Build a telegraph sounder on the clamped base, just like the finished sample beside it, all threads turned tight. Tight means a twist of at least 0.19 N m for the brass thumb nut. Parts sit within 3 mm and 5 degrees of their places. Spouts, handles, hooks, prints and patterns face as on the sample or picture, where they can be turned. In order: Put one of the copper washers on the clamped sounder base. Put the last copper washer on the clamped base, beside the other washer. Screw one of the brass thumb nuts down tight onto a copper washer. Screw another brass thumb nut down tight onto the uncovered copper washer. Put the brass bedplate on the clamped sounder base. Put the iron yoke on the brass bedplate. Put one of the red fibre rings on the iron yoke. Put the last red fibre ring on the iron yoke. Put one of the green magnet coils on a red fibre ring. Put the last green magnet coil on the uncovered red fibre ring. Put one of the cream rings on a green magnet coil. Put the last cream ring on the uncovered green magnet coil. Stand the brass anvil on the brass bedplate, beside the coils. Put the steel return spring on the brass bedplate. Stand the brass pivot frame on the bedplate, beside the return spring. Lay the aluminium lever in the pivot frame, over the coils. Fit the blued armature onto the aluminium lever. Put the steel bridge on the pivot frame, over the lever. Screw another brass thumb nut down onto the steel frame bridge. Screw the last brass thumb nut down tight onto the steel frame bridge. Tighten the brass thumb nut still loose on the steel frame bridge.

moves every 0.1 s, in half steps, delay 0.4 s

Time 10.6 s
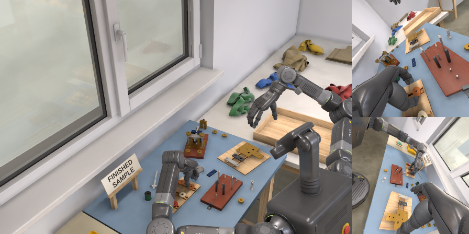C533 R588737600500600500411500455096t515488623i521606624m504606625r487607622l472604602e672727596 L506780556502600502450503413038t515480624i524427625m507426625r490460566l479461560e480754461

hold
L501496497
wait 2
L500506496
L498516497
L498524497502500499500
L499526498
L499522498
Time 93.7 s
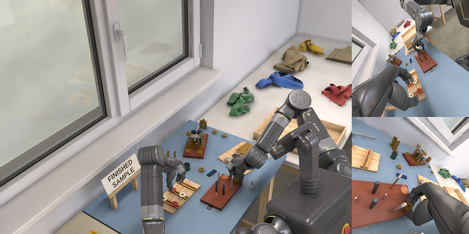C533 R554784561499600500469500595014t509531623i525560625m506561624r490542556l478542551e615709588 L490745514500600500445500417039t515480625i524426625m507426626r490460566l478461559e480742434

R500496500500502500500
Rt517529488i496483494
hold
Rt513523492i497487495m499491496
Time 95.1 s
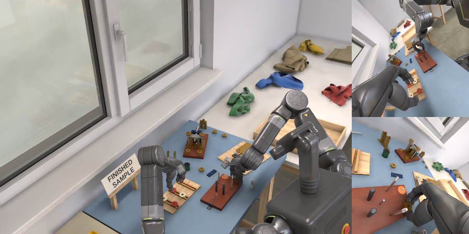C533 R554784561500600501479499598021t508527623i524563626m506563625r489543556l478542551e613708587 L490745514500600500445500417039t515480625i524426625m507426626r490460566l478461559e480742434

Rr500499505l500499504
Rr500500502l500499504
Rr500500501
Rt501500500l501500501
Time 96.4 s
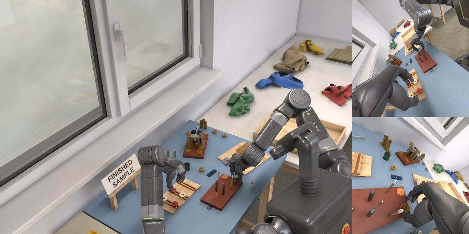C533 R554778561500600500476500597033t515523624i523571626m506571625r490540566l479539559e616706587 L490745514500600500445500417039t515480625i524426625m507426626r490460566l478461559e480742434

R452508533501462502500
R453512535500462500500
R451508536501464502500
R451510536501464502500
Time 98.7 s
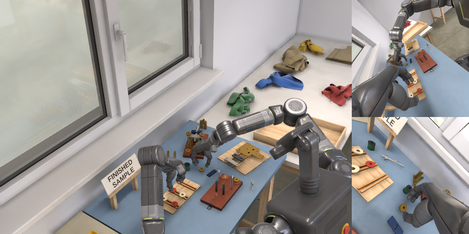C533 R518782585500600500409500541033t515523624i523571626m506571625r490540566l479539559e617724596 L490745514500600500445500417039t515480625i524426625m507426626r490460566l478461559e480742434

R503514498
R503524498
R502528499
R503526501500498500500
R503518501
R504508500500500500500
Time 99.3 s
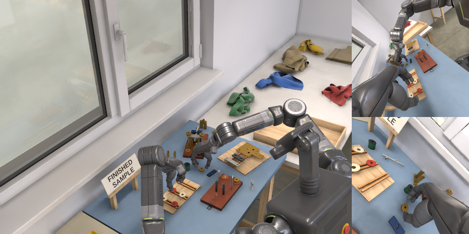C533 R518785585499600500409500541033t515523624i523571626m506571625r490540566l479539559e617725596 L490745514500600500445500417039t515480625i524426625m507426626r490460566l478461559e480742434

hold
hold
Rt500502500i500497500m500498500
Rt500505500i500494500m500496500
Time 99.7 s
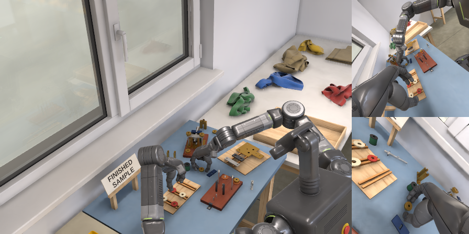C533 R518789585500600500409500541033t515523624i523571626m506571625r490540566l479539559e617727597 L490745514500600500445500417039t515480625i524426625m507426626r490460566l478461559e480742434

Rm500496500
Rt500504500i500494499m500495500
Rt500503500i500494499m500496500
Rt500503500i500495500m500495500
Rt500499500i500499500m500495500
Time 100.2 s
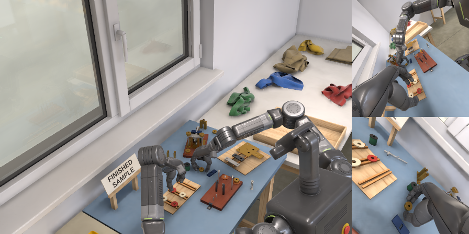C533 R518789585500600500409500541026t515527624i524568626m506567625r490540566l479539559e617727597 L490745514500600500445500417039t515480625i524426625m507426626r490460566l478461559e480742434

Rt500501500m500499500
Rt501509498i499497499m500498499r500500499l500500499
Rt501518495i499493498m500494497r500500497l500500497
Rt502522493i499491497m500491496l501500497
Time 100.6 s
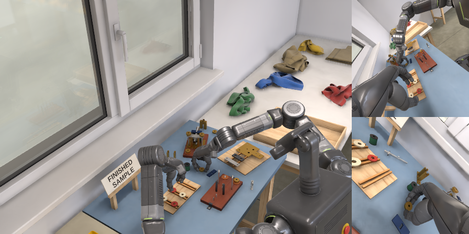C533 R518789585500600500409500541020t515528624i524563625m506563626r490540566l479539559e617727597 L490745514500600500445500417039t515480625i524426625m507426626r490460566l478461559e480742434

Rt502520493i499490497r500500497
Ri498489497m499490496r500500497l501501498
Rl501501498
Rr500500497l500500498
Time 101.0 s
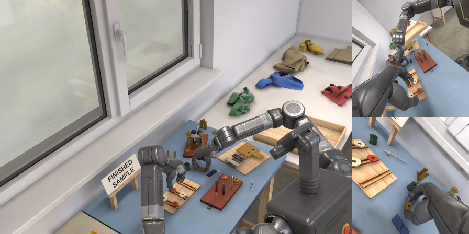C533 R518789585500600500409500541017t515531624i524563625m507563625r490540563l479539557e617727597 L490745514500600500445500417039t515480625i524426625m507426626r490460566l478461559e480742434

Rl500500498
R503492501r500501497l500500498
R503482501
R503464498500498500500r500501498l500501499e501480495
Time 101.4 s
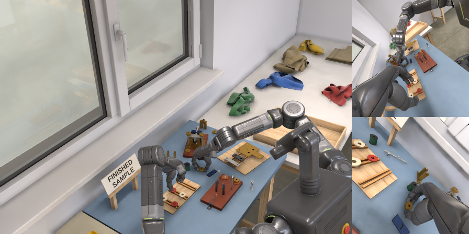C533 R518789585500600500409500541016t515531624i523562625m506562625r490540560l479540554e617727597 L490745514500600500445500417039t515480625i524426625m507426626r490460566l478461559e480742434

R507452496500494500500
R519450489501484502500
R529458483500472500500r500501499l500501499
R538470478500464500500
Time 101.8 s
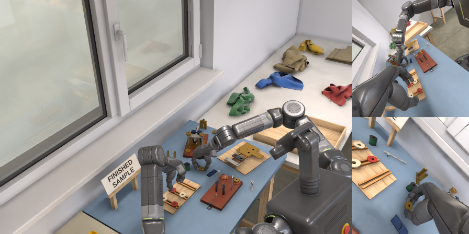C533 R518786585500600499408500540017t515531624i523562625m506562625r490541558l479540552e617725596 L490745514500600500445500417039t515480625i524426625m507426626r490460566l478461559e480742434

R539480475500462500500
R540484474500462500500t501519494r500501499
R539484475500462500500
R540484474500462500500e533508508
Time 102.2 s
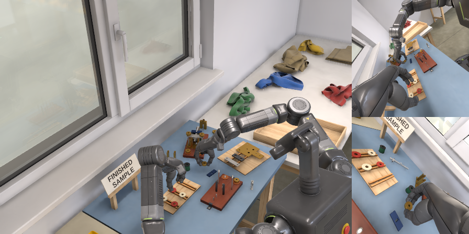C533 R523777582500600500403500524017t515531624i523562625m506562625r490542556l478541551e623723598 L491745514500600500445500417039t515480625i524426625m507426626r490460566l478461559e480742434

R540486474497460499500e530510508
R540486474499460498500
R541488475500462500500
R538492478500464500500
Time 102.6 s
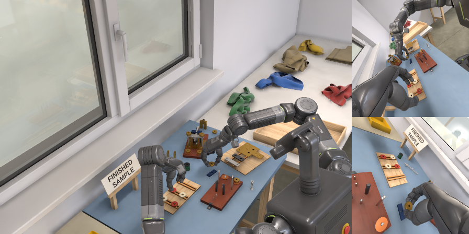C533 R531775576500600500400500496017t515531624i523562625m506562625r490543556l478541551e631725600 L490745514500600500445500417039t515480625i524426625m507426626r490460566l478461559e480742434

R535500477500464500500
R528520481499472498500
R521538488499480498500
R512538493
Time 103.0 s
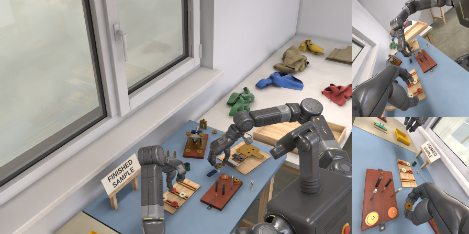C533 R539772571500600500405500469017t514531624i523562625m506562625r490543556l478541551e637728601 L490745514500600500445500417039t515480625i524426625m507426626r490460566l478461559e480742434

R505526497
R502512499
hold
hold
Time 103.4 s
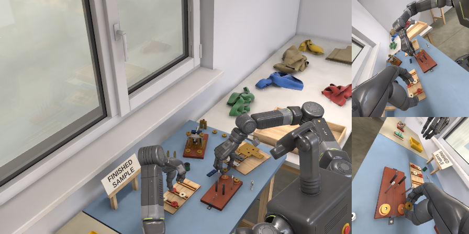C533 R543779568501600500411500455017t514531624i523562625m506562625r490543556l478541551e638734603 L490745514500600500445500417039t515480625i524426625m507426626r490460566l478461559e480742434

hold
hold
hold
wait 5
R503504501499500503500
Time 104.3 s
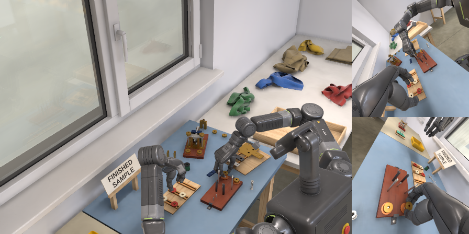C533 R543781568501600500411500455017t514531624i523562625m506562625r490543556l478541551e638735603 L490745514500600500445500417039t515480625i524426625m507426626r490460566l478461559e480742434

R503508501e503502501
R504512502e503502501
R503510501t503520493e500502500
hold
R502502499
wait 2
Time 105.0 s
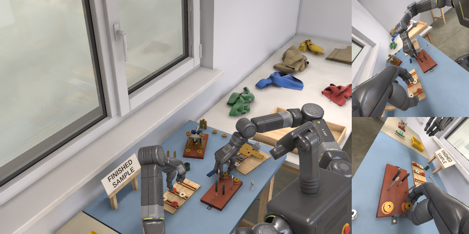C533 R543783569499600499411499455017t514531624i523562625m506562625r490543556l478541551e639735603 L490745514500600500445500417039t515480625i524426625m507426626r490460566l478461559e480742434

R503498501t502515495i499492497m500493497
R503498501500502500500t501505499i500497499m500498499
R503498501500514500500t500501500i500499500m500499500
R503498501500532500500t500501500i500499500m500499500
R503498501500554500500
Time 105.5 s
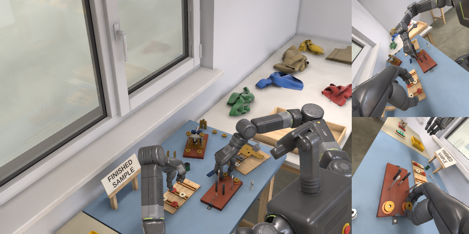C533 R543783568499600499411499455017t515531624i523562625m506562625r490543556l478541551e639735603 L491745514500600500445500417039t515480625i524426625m507426626r490460566l478461559e480742434

R503498501500572500500
R503498501500582500500
R502498499500588500500m500498499
R502498499501592502500t501503499i499498499
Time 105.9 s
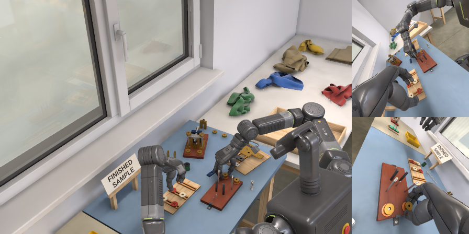C533 R543783569500600499403500475019t514529624i524563626m506563626r490543556l478541551e640732602 L490745514500600500445500417039t515480625i524426625m507426626r490460566l478461559e480742434

R500498500501600502500i498497499m500497499
R501498502500610500500
R503496501500616500500i500499500m500499500r500498510l501498509e394468463
R503496501502616499500t501507498i500497499m500498499r500498509l501498508
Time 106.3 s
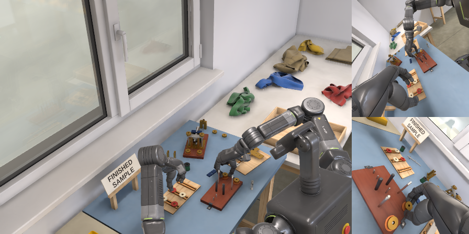C533 R543783569500600500406500535019t514529624i524563625m506563625r490543556l478541551e635725600 L490745514500600500445500417039t515480625i524426625m507426626r490460566l478461559e480742434

R502498499502614499500t501512497i500495498m500496498r500499503l500499503e398476446 Le500498500
R502498499500614500500i499496499l500500498e409458433
R503496501500594500500t501504499i500499500m500499500r500500498l500500498
R503496501500564500500t501499500i500501500m500501500r500500501l500500501e460488468
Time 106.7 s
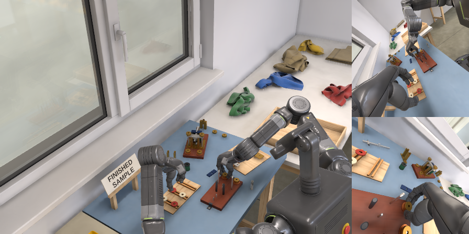C533 R543783569500600500461500592019t514528624i524563625m506562625r490541563l479539558e615720593 L490745514500600500445500417039t515480625i524426625m507426626r490460566l478461559e480742434

R504500502500524500500t501498500i500501500m500501500
R503502501500488500500t501498500i500502500m500502500
R503504501500470500500t501498500i500503500m500503500
R503500501498466501500t501498500i500503500
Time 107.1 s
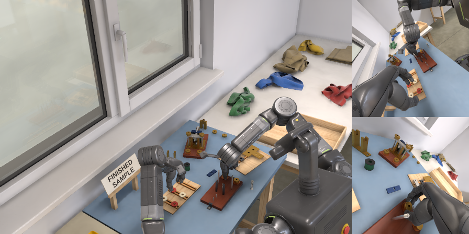C533 R543783569500600501525499597020t513528624i524563625m506563625r490541562l478539556e601715583 L490745514500600500445500417039t515480625i524426625m507426626r490460566l478461559e480742434

R503498501497444499500
R502498499499414498500i500502500m500502500e563498535
R503498498500396500500t500501500r500500502l501500501
R504498500499390503500e594516544
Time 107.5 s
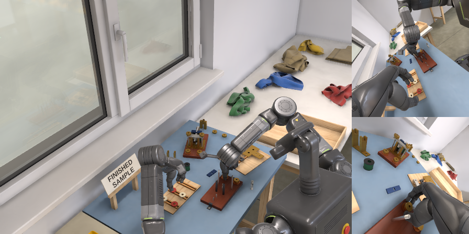C533 R543784569500600501507499600026t514525624i524566625m506566625r490541563l478539557e603714585 L490745514500600500445500417039t515480625i524426625m507426626r490460566l478461559e480741434

R504500500498390501500r500500502l500500501
R504500500500390500500l500500501e600530539
R502498499500398500500
R502496499498408501500e566522517
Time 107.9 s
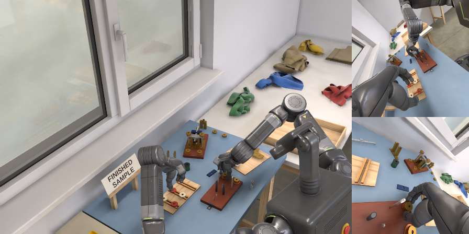C533 R543784569500600501446500584027t515526624i524568625m506568625r490541564l479539558e619715593 L491745514500600500445500417039t515480625i524426625m507426626r490460566l478461559e480741434

R503498501498414501500
R501498502498420501500r500500501
R501498502498422501500
R502498499498428501500t500503500i500497500m500496500e502556515
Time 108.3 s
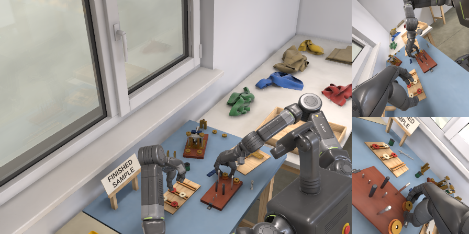C533 R543784568500600501403500525027t515526624i524568625m506568625r490541565l479539559e636721599 L491745514500600500445500417039t515480625i524426625m507426626r490460566l478461559e480741434

R502498499498444501500t500504500i500496500m500495500
R502498499498466501500i500496500
R502500499501498502500t500501500i500499500m500499500
R503500501501530502500t501511497i499495499m500495498r500500498l500500499
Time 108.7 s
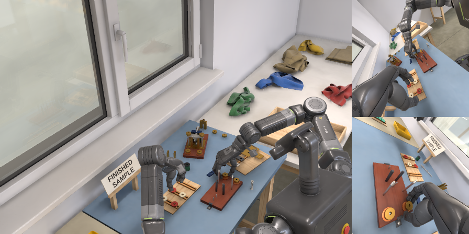C533 R543784569500600500404500471025t515527624i524567625m506567625r490541566l479539559e640729602 L491745514500600500445500417039t515480625i524426625m507426626r490460566l478461559e480742434

R503498501502556499500t502520494i499491497m500491496r500500497l500500497
R502498499500572500500t502518494l501500497
R502498499500580500500t502517495i498491497m500491496r500500497
R502498499500586500500t502515496i498492498m500492497r500500497l501501498
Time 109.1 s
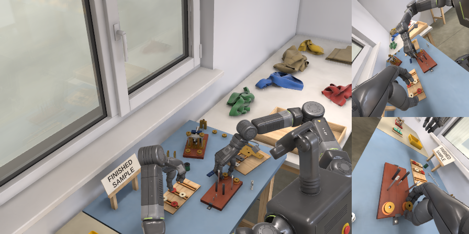C533 R543784569499600500406499466019t515530624i524564625m506563625r490541566l479539559e640731602 L490745514500600500445500417039t515480625i524426625m507426626r490460566l478461559e480741434

R500498500500588500500l500500498
R500496500500598500500t502514496i499493498r499500497l500500498
R500496500500608500500t502513496i499494498m499494498l500500498
R500498500501616502500t502511497i499495498m499495498r500501497l500501498e395470460
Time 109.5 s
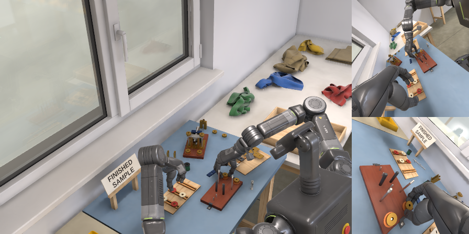C533 R543784569500600500402500521017t514531624i524563625m507563625r491540562l479540556e637723600 L491745514500600500445500417039t515480625i524426625m507426626r490460566l478461559e480741434

R501498502501616502500t502510498i499496499m500496499l500501498
R503496501502618499500r500501498e398484449
R503496501500616500500t502509498i499497500m500497499
R503498501500596500500t501505499i500499500m500499500e430494456
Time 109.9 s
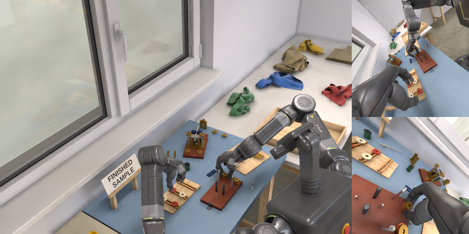C533 R543784569500600500442500581017t514530624i524562625m506562625r490541559l479540553e620718595 L490745514500600500445500417039t515480625i524426625m507426626r490460566l478461559e480742434

R503498501499564498500t500500499i500500499m500500499r500500501l500500501e458484464
R503498501499522498500t500499499i500501499m500501499
R503498501500486500500t501499500i500502500m500502500
R503498501498446501500t501499500i500503500m500502500e533490516
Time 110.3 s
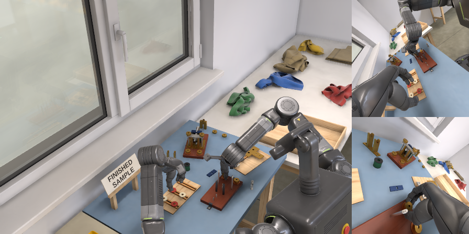C533 R543784569500600501522499598019t514528624i524562625m506562625r490541557l479541552e602716585 L490745514500600500445500417039t515480625i524426625m507426626r490460566l478461559e480741434

R503498501497412499500t501499500m500502500
R503498498499392498500t501499500
R503498498500384500500
R503500498498384501500m500502500r500499502l500500501
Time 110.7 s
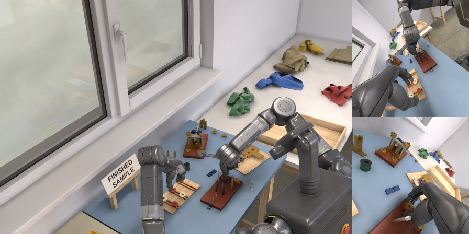C533 R543784569500600501502499600024t514526624i524565625m506564625r490541558l478541553e604713584 L490745514500600500445500417039t515480625i524426625m507426626r490460566l478461559e480741434

R503500501498384501500i500501500l501499504
R503498501498392501500i500502500m500502500l500499503e595536534
R503498501499402503500i500502501r500500502l500500503
R502498499499410503500l500500502
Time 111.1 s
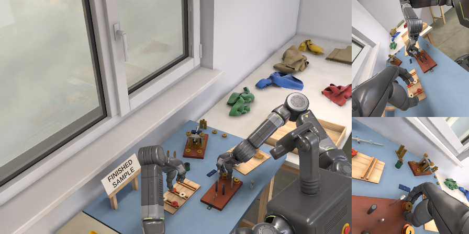C533 R543784569500600501436500577026t515525624i524566625m506566625r490541559l478541553e622716595 L491745514500600500445500417039t515480625i524426625m507426626r490460566l478461559e480741434

R502498499498416501500r500500502
R500498500498420501500r500500502l500500502
R500498500498426501500t500503500i500496500m500498501r500500504l501499502
R503498501498440501500t500505500i500495500m500496501
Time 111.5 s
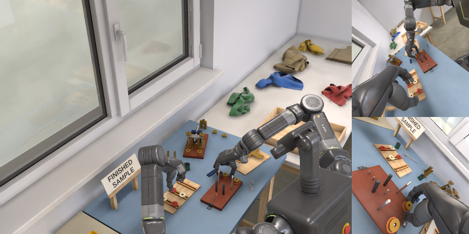C533 R543784569500600501401500514028t515525624i524568625m506568625r490540561l478540557e638724600 L491745514500600500445500417039t515480625i524426625m507426626r490460566l478461559e480741433

R503498501500456500500m500496500
R502498499501478502500m500498499
Rt501510497i499494498m500495498r500500498l500500498
Rt501511497r500500497
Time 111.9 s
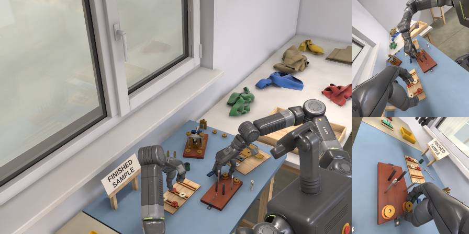C533 R543784569500600499408499460021t515528624i524564626m506565626r490540566l479539559e640731602 L490745514500600500445500417039t515480625i524426625m507426626r490460566l478461559e480741434

R503498501500500500500t501510497l501500497
Rt501510497r500500497
Rr500500497l501501497
R502498499500504500500r500500497
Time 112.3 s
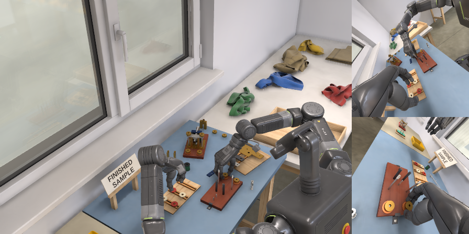C533 R543784569499600500411499455018t515530624i524563625m506563625r490540564l479539558e639733603 L491745514500600500445500417039t515480625i524426625m507426626r490460566l478461559e480741434

R502498499500516500500i499494498r500500497l500500498
R502498499500532500500r500500497l500500498
R502498499500554500500
R503496501500572500500t501510497i499495499m499496498r499501498l500501498
R503496501500580500500t501511497m499495498e485470490
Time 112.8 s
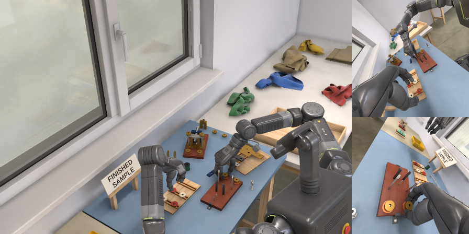C533 R543784569499600499409499459018t515530624i524563625m507563625r491540560l479540554e639732602 L491745514500600500445500417039t515480625i524426625m507426626r490460566l478461559e480741434

R502498499500584500500i499494498
R500498500500588500500t502513497i499492498m500494498r500502499l500501499
R500496500500598500500
R501496502500608500500t502514496m500494498e409462468
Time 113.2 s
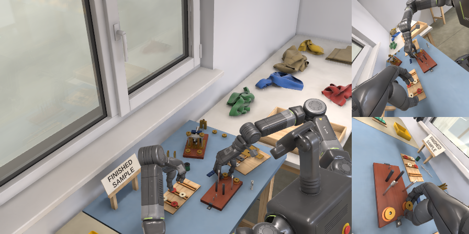C533 R543784569500600500400500497018t515531624i524563625m506563625r490541557l479540552e639726601 L491745514500600500445500417039t515480625i524426625m507426626r490460566l478461559e480741434

R501498502503614501500t502513496i499494498m500495498
R501498502502616499500t501511497i499495499m500496499e391470450
R503498501500616500500t501510498i499496499m500498499
R503496501500616500500t502508498i499497499e408488447
